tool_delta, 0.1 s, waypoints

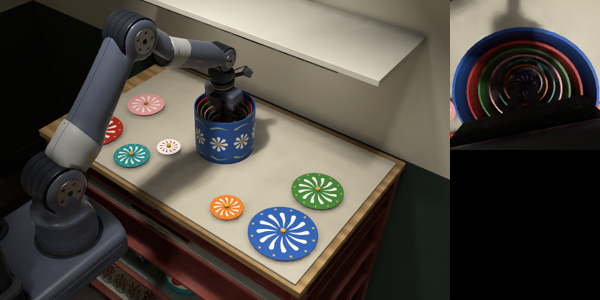R 3 928 1269, 7 99 8, 74 0 -68, 13. Base. Camera 1038, 0 64 77, 100 0 0

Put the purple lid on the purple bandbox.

R498499509500500500494 B500500500
